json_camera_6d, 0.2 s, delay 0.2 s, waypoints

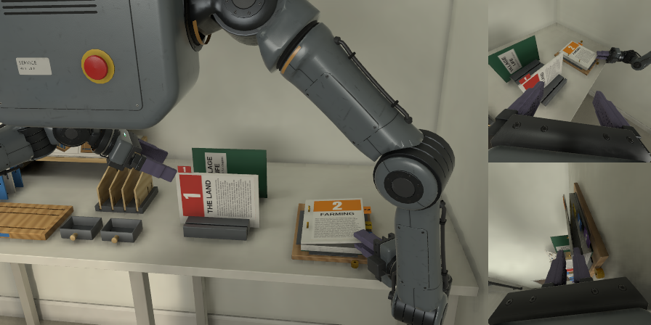R 265 175 1110, -40 -29 87, 14 92 38, 17. L -173 5 1076, 80 38 46, 32 38 -87, 94. Base. Camera 673, -4 -91 -41
{"right": {"position": [0.265, 0.175, 1.110], "rotation": [0.904, -0.273, 0.328, 0.140, 0.916, 0.376], "gripper": 0.017}, "left": {"position": [-0.173, 0.005, 1.076], "rotation": [0.502, -0.845, -0.182, 0.318, 0.376, -0.870], "gripper": 0.094}, "base": [0.000, 0.000, 0.000]}

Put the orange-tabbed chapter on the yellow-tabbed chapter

{"right": {"position": [0.277, 0.166, 1.081], "rotation": [0.904, -0.281, 0.324, 0.147, 0.913, 0.382], "gripper": 0.026}, "left": {"position": [-0.173, 0.004, 1.075], "rotation": [0.502, -0.845, -0.182, 0.318, 0.376, -0.870], "gripper": 0.094}, "base": [0.000, 0.000, 0.000]}
